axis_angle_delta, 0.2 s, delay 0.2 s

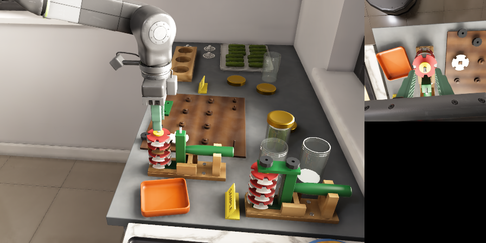R 529 -321 156, 0 0 -100, 85 53 0, 37. Base. Camera 28 -770 596, 67 50 -55, 60 -80 -1

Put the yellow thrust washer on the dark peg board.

position: -0.1 0.0 -2.5; rotation: -0.17 0.17 -0.97 0.9
base: 0.0 0.0 0.0
